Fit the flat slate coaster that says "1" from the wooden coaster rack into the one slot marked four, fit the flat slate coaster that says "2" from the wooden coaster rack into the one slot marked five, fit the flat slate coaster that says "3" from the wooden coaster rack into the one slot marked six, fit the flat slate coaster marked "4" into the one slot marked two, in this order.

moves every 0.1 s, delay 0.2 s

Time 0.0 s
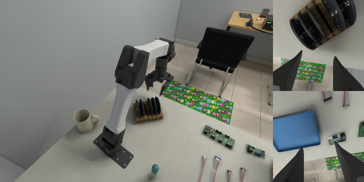C545 R640636297498600497420500560075 L521638386499600498420501560075

hold
L500493500
L499482500
L497479499501497500500
L496485495503494499479
L492493490505489499500
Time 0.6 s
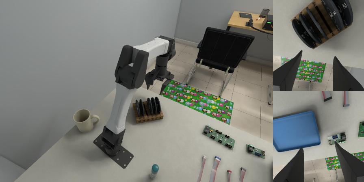C545 R640636297498600497420500560075 L521634386499600498420500560075

L489496486507485499479
L488496484508483498500
L488496483508482498479
L488497482508482498500
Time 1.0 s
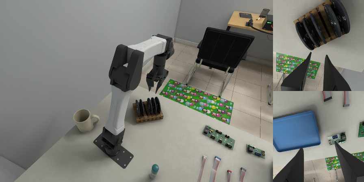C545 R640636297498600497420500560075 L518631381500600506411498545033

L488500482508482498500
L488501482508482498500
L488501483508482498500
L488501485509482498500
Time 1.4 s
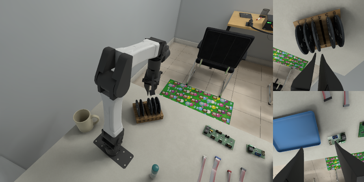C545 R640636297498600497420500560075 L513631374500599516403497522013

L487501484509482498500
L488502484508482498500
L489503484508483497500
L491504487507486498500
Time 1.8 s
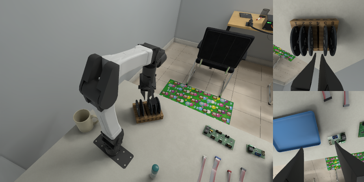C545 R640636297498600497420500560075 L508631368498597526400498498013

L493504490505489499500
L496502495503494499500
hold
hold
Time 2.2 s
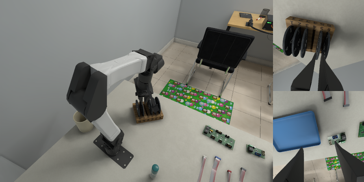C545 R640636297498600497420500560075 L505632363495595531401500483013

hold
L499509505
L498518510500500500500
L498524510
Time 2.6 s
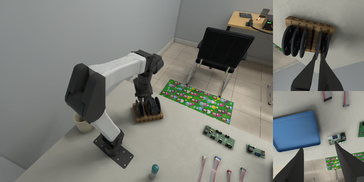C545 R640636297498600497420500560075 L505633364496595532402501483013

L498525508
L498521505
L498515504
hold
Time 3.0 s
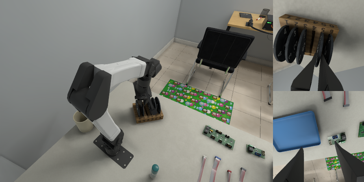C545 R640636297498600497420500560075 L504641367495595532401501483013

L499504501
hold
L499503499499499500487
hold
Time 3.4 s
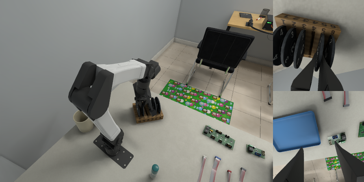C545 R640636297498600497420500560075 L504643368495595532402501483013

hold
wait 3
L500491502500500499500
L501481504501500499500
L502471504
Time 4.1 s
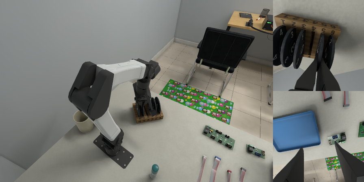C545 R640636297498600497420500560075 L504643368495595532402501482004

L504468503
L507475502
L512485502
L515495502
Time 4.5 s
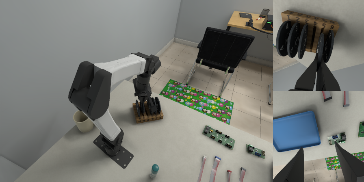C545 R640636297498600497420500560075 L505635368495595532402501483004

L516501504501500499500
L510505503
L505506502501500500500
L502505501
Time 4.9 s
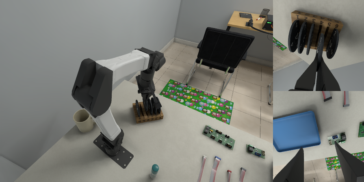C545 R640636297498600497420500560075 L509633369496595532402502482004

hold
hold
hold
L500502500500501500500
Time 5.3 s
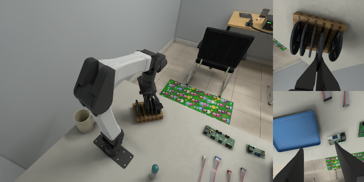C545 R640636297498600497420500560075 L510634369496595532402502482004

L499504499
L500505499
L500504500
L501504501
L501506501
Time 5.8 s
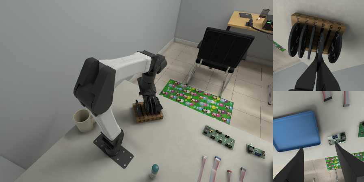C545 R640636297498600497420500560075 L510636369496595532402501483004

L501510501
L501513500
L500513500
L499512502
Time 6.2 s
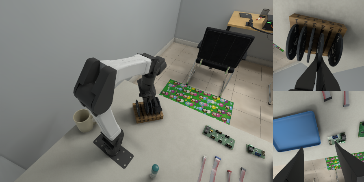C545 R640636297498600497420500560075 L510639369496595532401502483004

L501508501
hold
hold
L500501502500499500510
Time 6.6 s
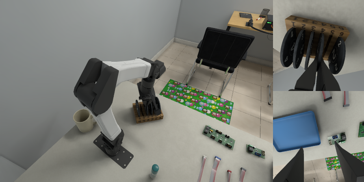C545 R640636297498600497420500560075 L510643369496595532401502483004

L500501501500499500509
hold
hold
L500499500
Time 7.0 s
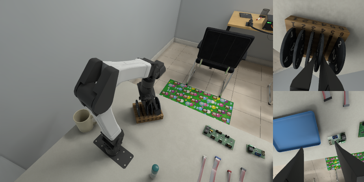C545 R640636297498600497420500560075 L510643369496595532402502483013

L500491497500500500500
L499482494
L500473492
L499470492
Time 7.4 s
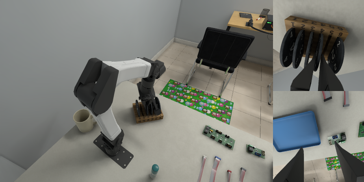C545 R640636297498600497420500560075 L509641367495595531401501483013

L491477492
L483487493500499500500
L478494493499500501500
L475498495
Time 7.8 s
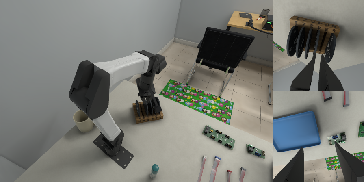C545 R640636297498600497420500560075 L507633365496595532402501483013

L480503497500500500500
L488505499
L495504500
hold
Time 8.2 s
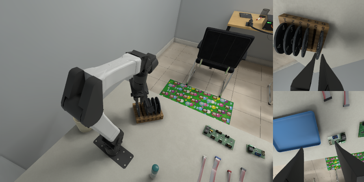C545 R640636297498600497420500560075 L499633363495595531402501483013

L499501500
hold
L500502500
L500507503
L499514505500500500500
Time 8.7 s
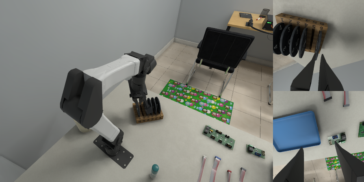C545 R640636297498600497420500560075 L499633364495595531402501482013

L498521506
L499524505
L499520505
L499514504
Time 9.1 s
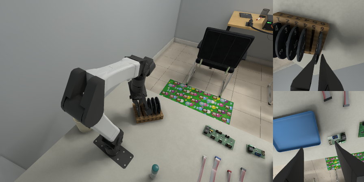C545 R640636297498600497420500560075 L498639365495595532402501482013

L499508503
hold
hold
L500502499499500500487
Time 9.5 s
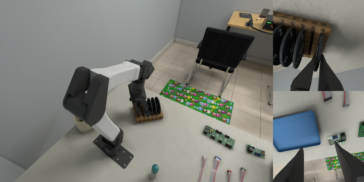C545 R640636297498600497420500560075 L498643367495595532402501482013

hold
L499501500
hold
hold
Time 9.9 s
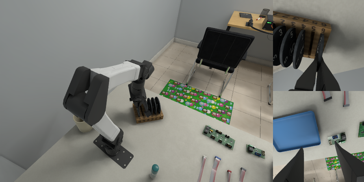C545 R640636297498600497420500560075 L498643367495595532402501482004

hold
L501491500501500500500
L503481501502501500500
L502472503
L502470503
L506476502
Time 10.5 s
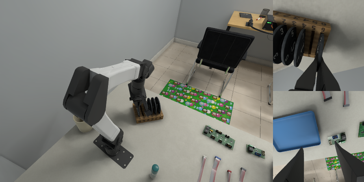C545 R640636297498600497420500560075 L498641367495595532402501482004

L511485502
L514494504
L514499505501500499500
L510504504
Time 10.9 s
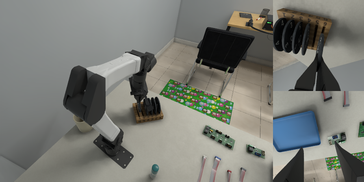C545 R640636297498600497420500560075 L501633367496594533401501483004

L505506502
L502505501500500500500
hold
hold
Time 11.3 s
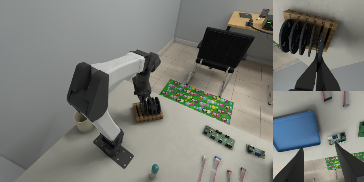C545 R640636297498600497420500560075 L504634368496594533401502483004

L501500500501500500500
hold
hold
L501502501
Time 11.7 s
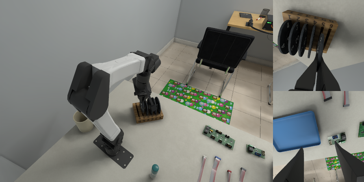C545 R640636297498600497420500560075 L504635368496595532401501483004

L502505500
L502507500
L501507501
L501511502
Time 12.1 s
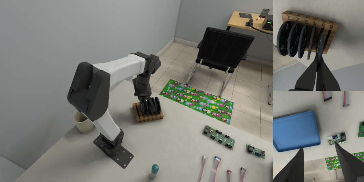C545 R640636297498600497420500560075 L504636368496595532401501483004

L501515502
L500516503
L501514503
L501508503
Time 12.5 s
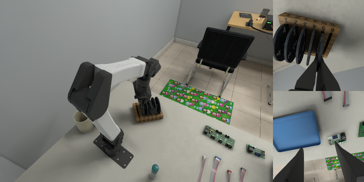C545 R640636297498600497420500560075 L504641368496595532401501483004

hold
L501502502
hold
L500502503501499500510
L500502503501499500509
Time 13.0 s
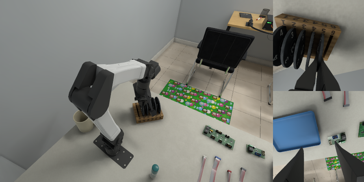C545 R640636297498600497420500560075 L504643368496595532401501483004

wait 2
L501501502
L501493499500500499500
L500484496
L501475494
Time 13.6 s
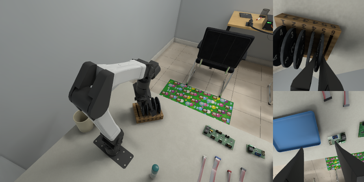C545 R640636297498600497420500560075 L504643368495595532401501483013

L504472494
L516476497501500500500
L527484501500500500500
L536492505
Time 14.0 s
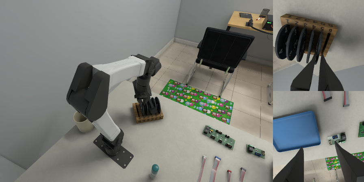C545 R640636297498600497420500560075 L505635366496595532402501483013

L537497506
L529501505
L517503504500500500500
L508502502
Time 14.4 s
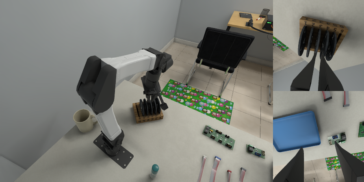C545 R640636297498600497420500560075 L518632367496595532402502483013

hold
L502500501
L501500501501500500500
hold
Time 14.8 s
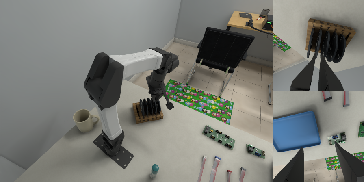C545 R640636297498600497420500560075 L521633368496595532402502483013

L501501501
L501505500500500500500
L500511500499501501500
L498522504
L497529507499500501500
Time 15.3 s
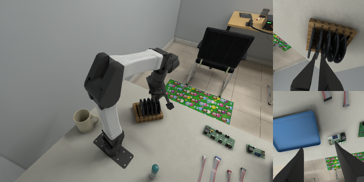C545 R640636297498600497420500560075 L521634368497595532402502483013

L497525507499499500500
L498516505
L499507502
hold
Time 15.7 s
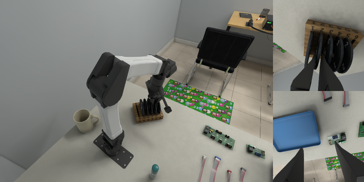C545 R640636297498600497420500560075 L520643370496595531402502483013

hold
L499503499499500500487
hold
hold
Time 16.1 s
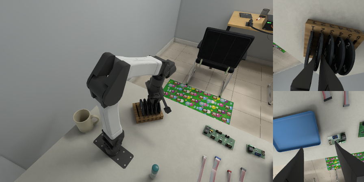C545 R640636297498600497420500560075 L521643371496595531402502482005

hold
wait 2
L500492500501500500500
L502481501502500500500
L502470503502500499500
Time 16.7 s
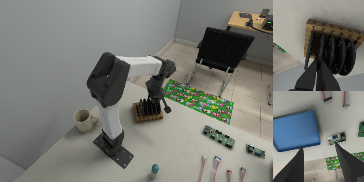C545 R640636297498600497420500560075 L521643370497595531402502483004

L502463503
L500457502
L499453500
L499455499501500500500
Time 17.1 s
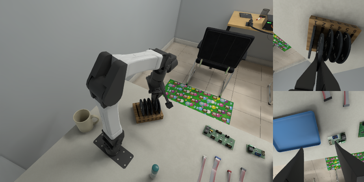C545 R640636297498600497420500560075 L521633371496595532402502482004

L500462499
L500477500
L500490501
L500497501
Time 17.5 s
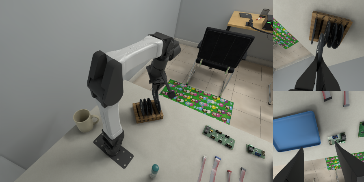C545 R640636297498600497420500560075 L521618371497595532402502482004

hold
L500497501
L493494500
L485491498
L473491496501500499500
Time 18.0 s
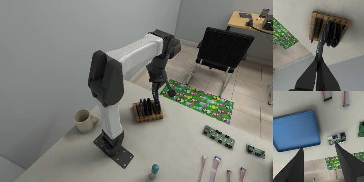C545 R640636297498600497420500560075 L520617371496595532402502482004

L464495494
L460499493
L461503493501500500500
L471514495
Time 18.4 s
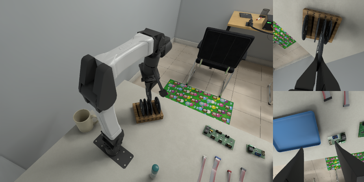C545 R640636297498600497420500560075 L508616369496595532402502482004

L482526497
L492534499
L498535501
L500529502
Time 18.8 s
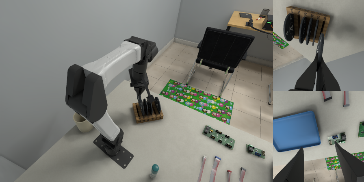C545 R640636297498600497420500560075 L500622367495595532402501482004

L501521502
L500511501
hold
hold
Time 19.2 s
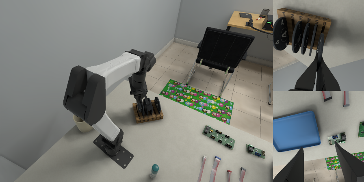C545 R640636297498600497420500560075 L499633367495595532402501482004

L501499501
L501500501
L499503501501500500500
L498506500501501500500
L498507501
L499506501
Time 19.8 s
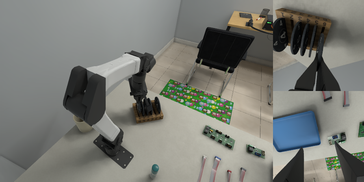C545 R640636297498600497420500560075 L499635367495595532402501482004

L500505501
L500506501
L501511501
L502515501
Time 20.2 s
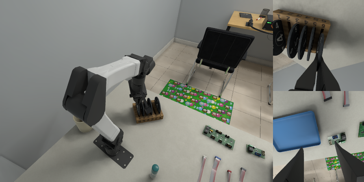C545 R640636297498600497420500560075 L498637367495595532401501483004

L502514501
L502511501500500500500
L502507501
hold
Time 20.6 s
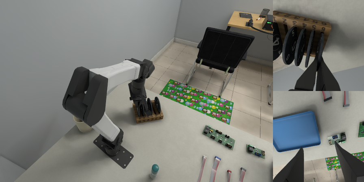C545 R640636297498600497420500560075 L499642367495594533401501483004

hold
L501503501500500500510
L501503501500500500509
hold
hold
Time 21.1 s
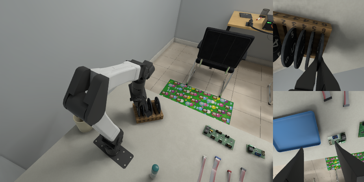C545 R640636297498600497420500560075 L499643367495595532401501483014

L501498499
L502490496
L503479493
L503470492
L510471495
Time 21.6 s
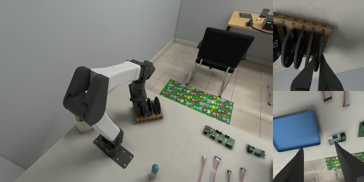C545 R640636297498600497420500560075 L499641365495595531401500483013

L523480499500500500500
L536490504
L543497507500500500500
L545500507
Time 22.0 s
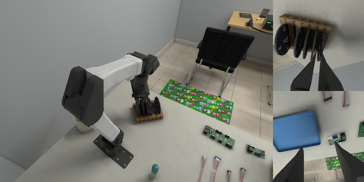C545 R640636297498600497420500560075 L503633364495595532401501483013

L544500506500500500500
L538501505
L527503505500500500500
L515503504500500500500
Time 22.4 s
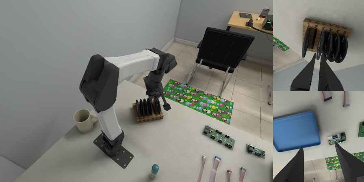C545 R640636297498600497420500560075 L522632367496595532401502483013

L506502503
hold
hold
hold
